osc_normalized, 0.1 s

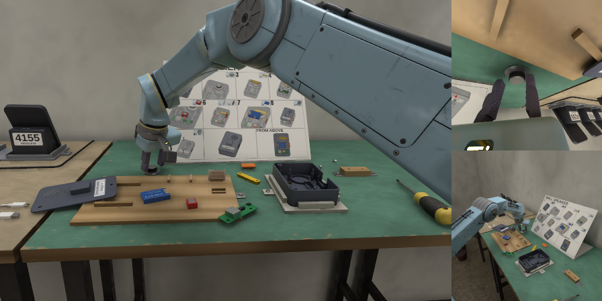R 772 201 826, 26 15 -95, -50 87 0, 38. Base. Camera 79 264 1091, 89 -34 -31, -35 -94 3

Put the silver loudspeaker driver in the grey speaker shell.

[0.000, 0.000, 0.000, 0.000, 0.000, 0.000, -0.06, 0.000, 0.000, 0.000]
